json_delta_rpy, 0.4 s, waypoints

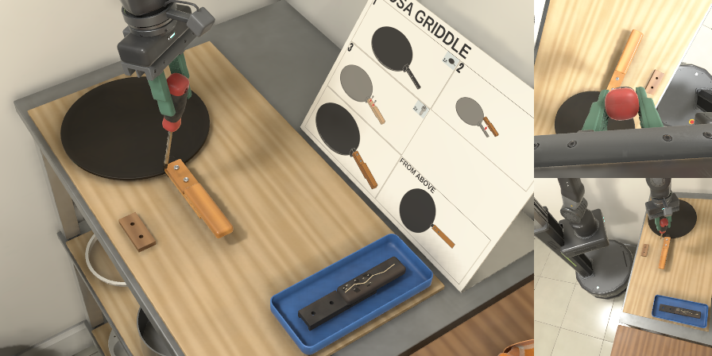R 452 -328 242, 1 -17 -99, -100 -4 0, 31. Camera -215 -880 996, 58 35 -73, 52 -86 0

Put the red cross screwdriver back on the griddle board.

{"arm": {"position": {"x": -14.0, "y": -6.5, "z": -3.9}, "rotation": {"roll": 7.7, "pitch": 0.5, "yaw": 15.3}, "grip": 0.00}}
